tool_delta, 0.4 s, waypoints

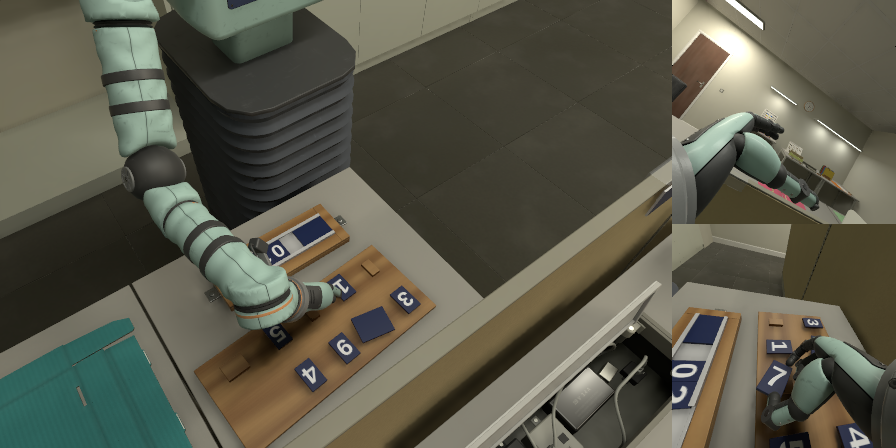R -49 749 415, -27 88 40, 96 23 14, 27, tips 13 12 91, 14 67 92, 5 37 56. L 305 308 681, -45 -3 -89, -85 30 43, 81, tips 13 10 103, 18 -89 104, 3 -89 105. Base. Camera 798, 0 80 60, 100 0 0

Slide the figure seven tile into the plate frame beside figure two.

R517475515480510525485t500506499i501494498m500500497 L500500500500500500500 B500500500
